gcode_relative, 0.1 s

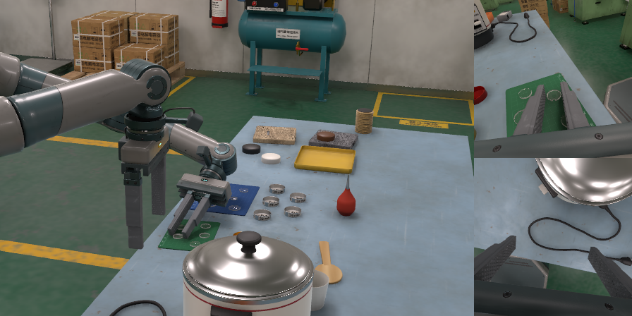R 684 -233 215, 0 0 -100, 0 -100 0, 128. L 644 141 18, -24 -88 -40, -97 26 0, 27. Camera 1023 -1312 757, -16 93 -35, 98 17 2

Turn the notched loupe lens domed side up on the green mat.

T2 G91 G1 X0.0 Y0.0 Z0.0 A0.0 B0.0 C0.0 S26.4
